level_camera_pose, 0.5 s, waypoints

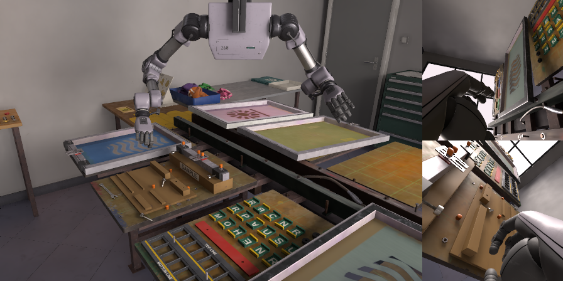R -297 577 1393, -11 99 -10, 37 -5 -93, 10, tips 15 29 108, 22 64 110, 5 44 74, -11 40 66, -27 38 59. L 507 386 1216, 49 74 -47, 44 26 86, 96, tips 15 12 123, 26 -105 124, 5 -106 125, -16 -106 122, -40 -102 103. Base. Camera 668, 0 36 93, 100 0 0
R426644598489599490537495407010t500500500i500500500m500500500r500500500l500500500 L627596554549574453544526586096t500500500i500500500m500500500r500500500l500500500 B500500500

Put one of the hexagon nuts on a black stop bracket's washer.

R444654594491599486575497434010
